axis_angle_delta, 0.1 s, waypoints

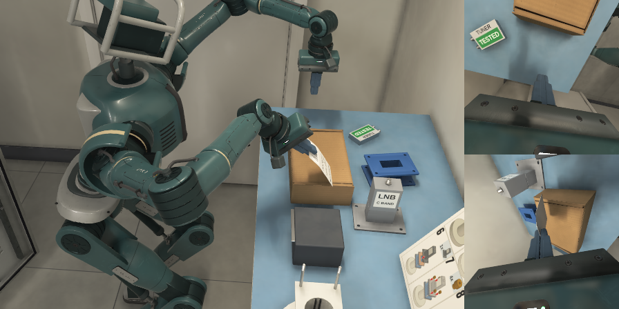R 487 -102 174, 66 32 -68, -71 -1 -70, 0. L 517 223 143, 0 0 -100, -100 -4 0, 0. Base. Camera 359 -1038 935, -5 76 -64, 100 7 1

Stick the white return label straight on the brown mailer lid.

right position: 3.2 6.9 0.0; rotation: -0.04 0.06 -1.00 1.4; gripper: 0.0
left position: 0.0 0.0 0.0; gripper: 0.4
base: 0.0 0.1 0.0
